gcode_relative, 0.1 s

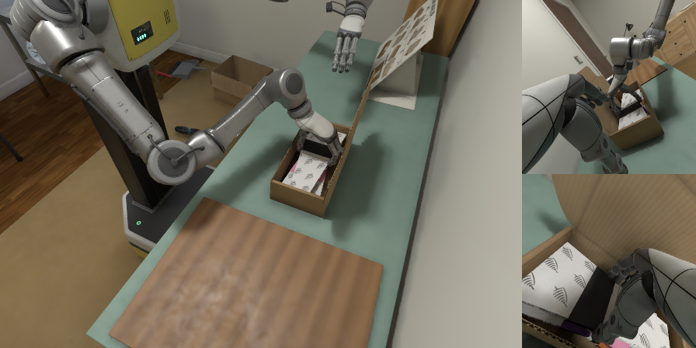R 634 18 865, 0 0 -100, 100 3 0, 85, tips 10 -1 134, 25 101 136, 6 99 135, -11 98 131. L 595 262 1003, 8 -42 -91, -16 89 -42, 104, tips 9 11 133, 25 -111 135, 6 -113 134, -11 -114 131. Base. Camera 771 -633 1525, -29 58 -76, 90 44 0

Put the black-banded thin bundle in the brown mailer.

T1 G91 G1 X0.1 Y-0.2 Z-4.4 A0.0 B0.0 C0.0 S69.6
